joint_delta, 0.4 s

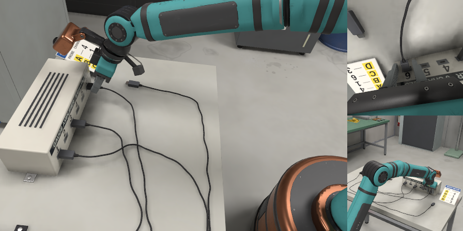R joints 29 25 86 8 44 -18, 876 -418 53, 41 -11 -91, 26 97 0, 36. Camera 824 246 628, -20 -65 -73, -98 19 9

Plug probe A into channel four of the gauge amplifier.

R529444543500514499503
